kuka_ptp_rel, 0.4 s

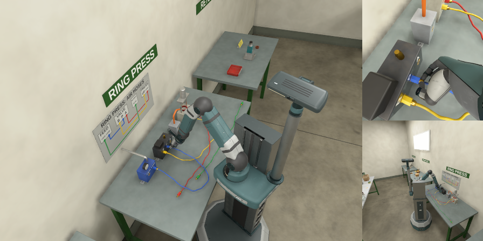R joints 87 37 122 -3 90, 121 -504 50, 62 -29 -73, -78 -30 -55, 0, tips 17 36 106, 18 57 109, 7 45 63. Torso joints 660. Base. Camera 804 490 1473, -45 -56 -70, -73 68 -7

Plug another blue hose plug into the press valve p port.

PTP_REL {A1 -0.10, A2 0.13, A3 -0.58, A4 0.47, A5 0.09}
